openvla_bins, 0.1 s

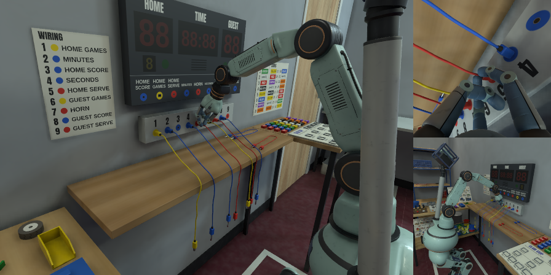R -19 -65 1050, -39 71 58, -63 -67 40, 17, tips 0 27 99, 10 -6 143, -8 -6 143. Base. Camera 1262, 5 -95 -32

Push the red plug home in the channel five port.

128 128 128 128 128 128 27 128 128 128 128 127 128 126 128 129 128 128 128
